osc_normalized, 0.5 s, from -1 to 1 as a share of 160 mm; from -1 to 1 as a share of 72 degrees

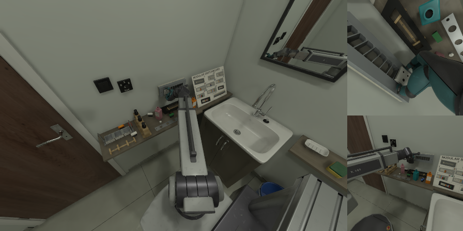R 696 -337 208, 100 7 1, 1 -1 -100, 23, tips 14 16 121, 15 76 123, 7 33 70, -8 29 64, -17 31 57. Base. Camera 17 120 770, 55 -43 -72, -62 -79 0

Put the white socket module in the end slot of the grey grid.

[-0.048, 0.009, 0.001, 0.000, 0.000, -0.003, 0.18, 0.005, -0.050, 0.002, 0.000, 0.036, 0.000, 0.001, 0.020, 0.079, -0.006, 0.017, 0.086, -0.007, 0.007, 0.079, 0.000, 0.000, 0.000]
